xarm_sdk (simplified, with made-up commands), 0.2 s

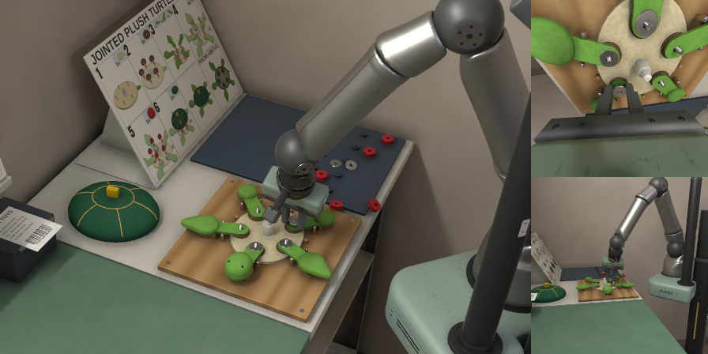R 308 309 36, 29 -18 -94, 72 69 9, 22. Base. Camera -821 904 1104, 72 -34 -61, -38 -92 6
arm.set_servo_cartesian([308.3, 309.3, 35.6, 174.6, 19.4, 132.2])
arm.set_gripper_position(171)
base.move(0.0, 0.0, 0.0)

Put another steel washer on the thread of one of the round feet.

arm.set_servo_cartesian([309.1, 309.6, 33.7, 178.5, 17.7, 133.0])
arm.set_gripper_position(0)
base.move(-0.1, 0.1, 0.0)
